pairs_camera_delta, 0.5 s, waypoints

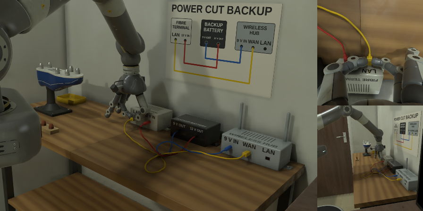R -98 49 1306, 1 95 31, -76 -19 62, 7, tips 0 -18 157, 30 107 171, 0 13 160, -30 110 169. Base. Camera 437, 3 -96 -27

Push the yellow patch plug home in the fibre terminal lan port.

position x=+3 y=-1 z=+5 rotation rx=-0.1 ry=+0.9 rz=+0.3 grip=-7 thumb thumb_x=+0 thumb_y=+20 thumb_z=-13 index index_x=+0 index_y=+1 index_z=-1 middle middle_x=+0 middle_y=-33 middle_z=-26 ring ring_x=+0 ring_y=-12 ring_z=+6 | base forward=+0 left=+0 turn_left=+0.0
